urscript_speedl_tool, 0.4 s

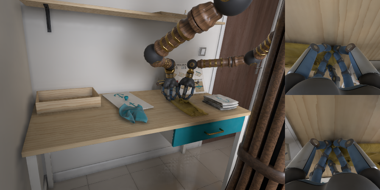R 374 478 1403, -12 99 -6, -34 -10 -94, 17, tips 0 -18 179, 18 0 179, -1 19 180, -18 0 179. L 258 478 1380, 13 99 7, -93 10 36, 18, tips 0 18 179, 19 0 178, -1 -20 179, -19 0 179. Base. Camera 498, 2 32 95, 100 -7 0

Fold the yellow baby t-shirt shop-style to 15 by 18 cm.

speedl(in_tool([-0.002, -0.001, 0.000, 0.00, 0.00, 0.00]), a=5) # right
rq_move(255) # right
set_thumb([0.000, 0.016, 0.001]) # right
set_index([-0.013, 0.000, 0.000]) # right
set_middle([0.001, -0.004, -0.001]) # right
set_ring([0.018, 0.000, 0.001]) # right
speedl(in_tool([0.000, 0.000, 0.002, 0.00, 0.00, 0.00]), a=5) # left
rq_move(255) # left
set_thumb([0.000, -0.017, 0.002]) # left
set_index([-0.015, 0.000, 0.000]) # left
set_middle([0.001, 0.016, 0.000]) # left
set_ring([0.016, 0.000, 0.001]) # left
set_base([0.000, 0.000, 0.000])
